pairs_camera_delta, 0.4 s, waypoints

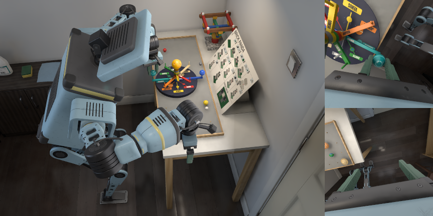R 95 150 1138, 3 63 77, 11 77 -63, 110. L -54 -207 1701, 3 64 77, -93 29 -21, 33. Base. Camera 1299, -3 -63 -77

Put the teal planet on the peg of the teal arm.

R: position x=+1 y=+1 z=+0 | L: position x=-2 y=-1 z=+8 rotation rx=+0.3 ry=+0.1 rz=-0.2 grip=-2 | base forward=+0 left=+0 turn_left=+0.0
